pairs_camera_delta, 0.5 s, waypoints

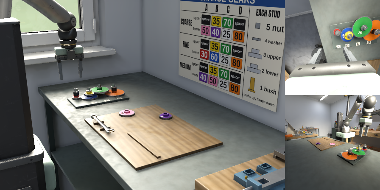R -301 -82 1430, 1 95 31, 91 -13 38, 70. Base. Camera 506, -1 -95 -32

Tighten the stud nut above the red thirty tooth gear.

done
